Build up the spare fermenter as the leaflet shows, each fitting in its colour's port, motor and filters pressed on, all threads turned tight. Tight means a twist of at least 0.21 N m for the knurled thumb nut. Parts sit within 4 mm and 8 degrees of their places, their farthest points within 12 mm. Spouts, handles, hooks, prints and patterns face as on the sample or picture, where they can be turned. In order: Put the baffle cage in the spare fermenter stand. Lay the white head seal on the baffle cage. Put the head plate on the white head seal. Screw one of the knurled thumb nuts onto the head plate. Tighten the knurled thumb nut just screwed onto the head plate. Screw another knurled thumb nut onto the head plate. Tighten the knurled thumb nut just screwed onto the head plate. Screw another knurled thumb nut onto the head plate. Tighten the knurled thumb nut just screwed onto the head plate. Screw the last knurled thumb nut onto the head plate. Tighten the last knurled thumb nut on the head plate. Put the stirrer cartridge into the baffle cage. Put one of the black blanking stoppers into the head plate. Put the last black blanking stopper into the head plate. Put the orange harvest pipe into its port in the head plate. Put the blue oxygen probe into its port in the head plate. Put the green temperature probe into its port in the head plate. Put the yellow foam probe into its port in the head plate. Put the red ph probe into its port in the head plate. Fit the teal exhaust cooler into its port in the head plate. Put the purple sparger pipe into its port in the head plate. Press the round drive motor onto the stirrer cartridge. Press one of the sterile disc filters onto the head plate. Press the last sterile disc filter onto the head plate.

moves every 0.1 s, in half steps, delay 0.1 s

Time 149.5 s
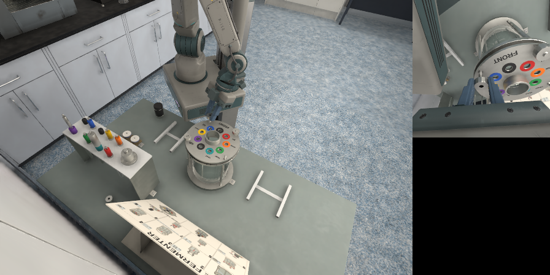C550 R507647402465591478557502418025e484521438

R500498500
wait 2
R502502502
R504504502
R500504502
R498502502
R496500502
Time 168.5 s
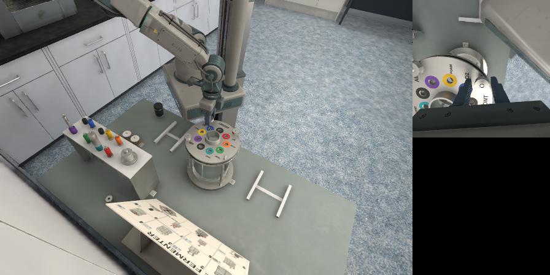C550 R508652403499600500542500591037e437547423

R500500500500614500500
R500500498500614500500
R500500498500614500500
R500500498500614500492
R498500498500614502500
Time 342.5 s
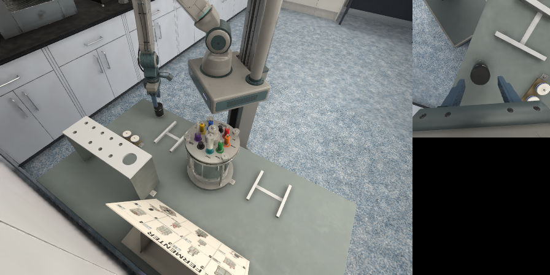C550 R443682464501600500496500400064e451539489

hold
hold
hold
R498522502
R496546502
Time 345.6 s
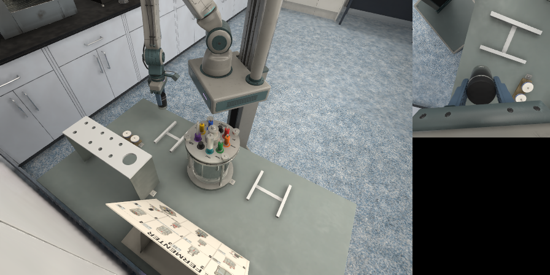C550 R453670453500600502482502402048e463530483

R556438430500520500500
R556438428500520500500
R556436428500522500500
R556436428498522500500
R556438428498520500500
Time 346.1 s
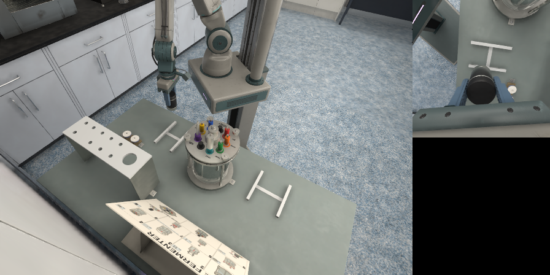C550 R468654435500600502465502406048e479521479

R556438428500520500500
R554436427500520498500
R554436427498522498500
R556436428498522500500
R556436428500520500500
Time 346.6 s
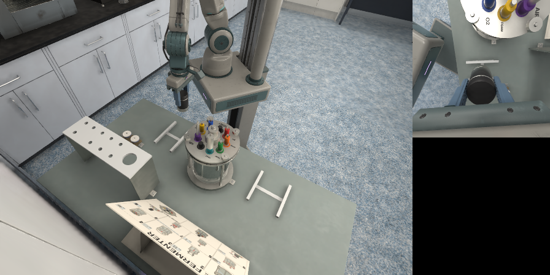C550 R482638416500600501448501415048e491517476

R556438428500520500500
R554438427500520500500
R556440430500520500500
R558444426498522500500
R561458424498522500500
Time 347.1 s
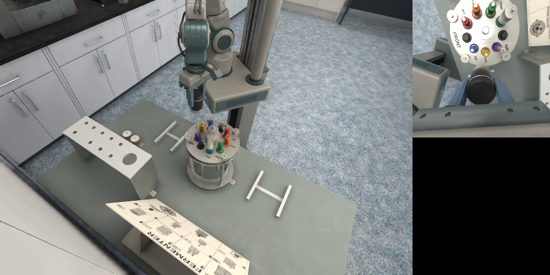C550 R497622397500600502433501426048e496517470

R563478422500522500500
R553502433500518500500
R533524457498512500500
R514530483498506500500
R502516498
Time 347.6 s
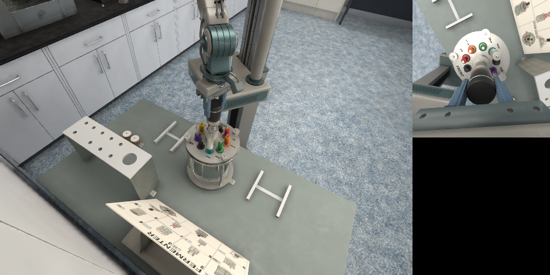C550 R511620380499600501422500438048e492522456

hold
R500496502
hold
hold
hold
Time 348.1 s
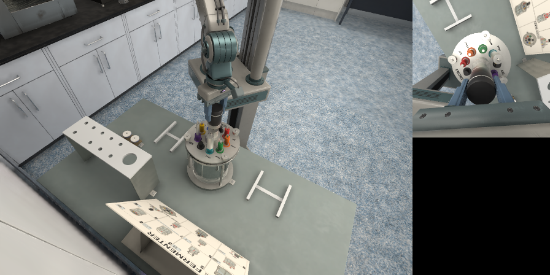C550 R511622379499600501421500439048e492523454

hold
R498496502
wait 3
R500498500
R500502502
R498506502
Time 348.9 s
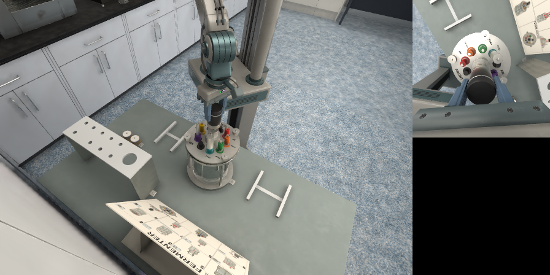C550 R511622379499600501421500439048e492523454

R498508502
R498508500
R500508500
R500508500
R500508502
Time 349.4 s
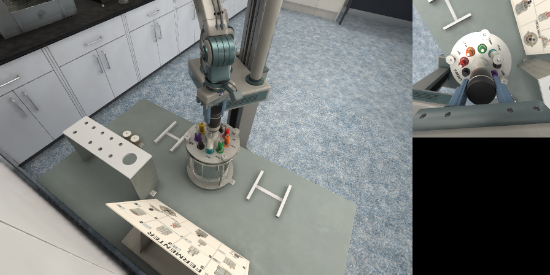C550 R510625379499600501421500438048e491524453

R500510502
R500516502
R500520502
R500524502
R500530502
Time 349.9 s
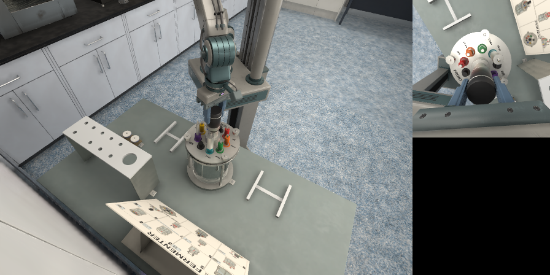C550 R510625379499600500421500438048e491524453

R500498498
R500498500
hold
hold
hold
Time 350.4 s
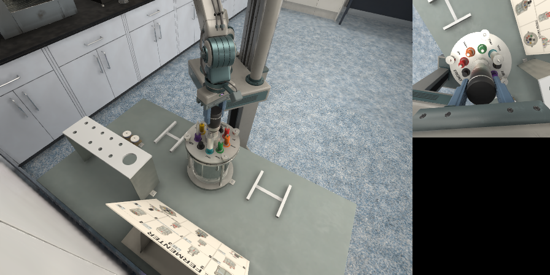C550 R510625379499600501421500438048e491524453

hold
R500484500
R500472502
R500476502
hold
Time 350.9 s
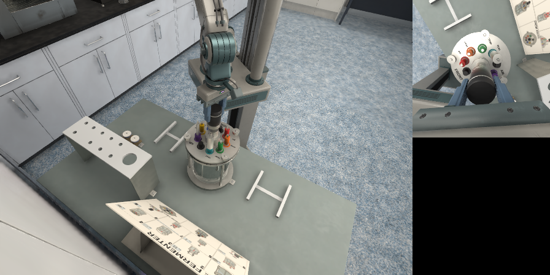C550 R510622379499600501421500439048e492523454

hold
hold
R500500502
R500506502
R500510500
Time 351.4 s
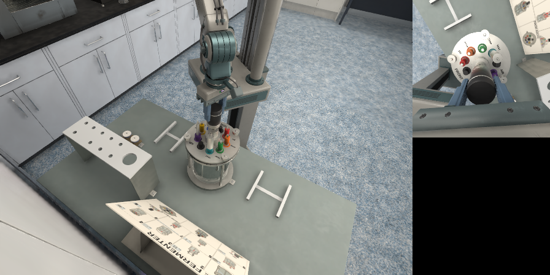C550 R510622380499600501421500439048e492523455

R500508500
R500508500
R500508502
R500508500
R500508500
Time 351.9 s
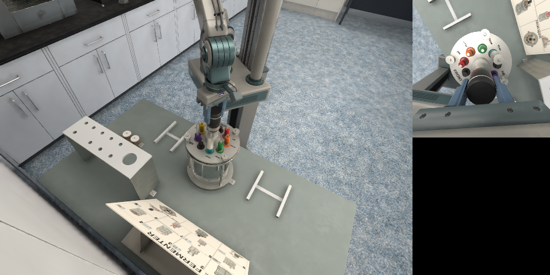C550 R511626380500600501421500438048e491524453

R498510500
R498508500500500500500
R498506500
R498508500
R498508500
